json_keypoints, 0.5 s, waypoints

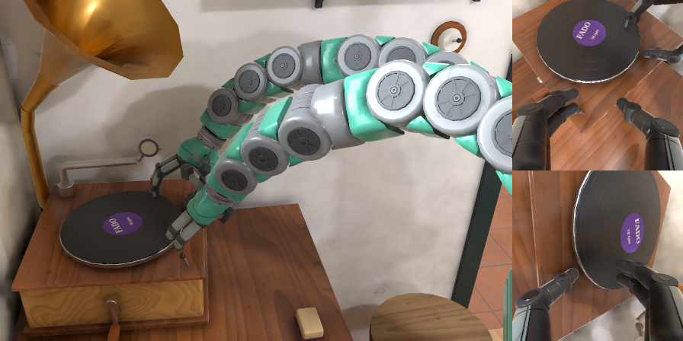R 854 -132 169, 47 34 -82, 66 48 57, 54, tips 0 -36 146, 12 35 147, -12 35 147. L 744 -7 192, 53 -15 -83, -29 -96 0, 54, tips 0 36 146, 12 -35 147, -12 -35 147. Camera 321 737 837, 31 -80 -52, -93 -36 0
{"right": {"points": [798.5, -172.6, 266.9, 829.9, -150.0, 147.5, 878.9, -114.8, 189.8], "thumb": [0.0, -36.0, 145.6], "index": [11.5, 34.9, 146.5], "middle": [-11.5, 34.9, 146.5]}, "left": {"points": [679.9, 11.1, 292.3, 733.2, -42.8, 192.1, 754.3, 28.1, 192.5], "thumb": [0.0, 36.1, 145.7], "index": [11.5, -34.8, 146.7], "middle": [-11.5, -35.0, 146.8]}}

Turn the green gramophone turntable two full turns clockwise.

{"right": {"points": [798.6, -171.5, 267.3, 830.0, -149.0, 147.8, 879.1, -113.5, 190.4], "thumb": [0.0, -36.3, 145.6], "index": [11.5, 35.6, 146.4], "middle": [-11.5, 35.6, 146.4]}, "left": {"points": [693.6, 19.9, 270.8, 747.1, -34.7, 171.1, 768.3, 36.3, 171.2], "thumb": [0.0, 36.0, 145.9], "index": [11.5, -35.1, 146.9], "middle": [-11.5, -35.1, 146.9]}}
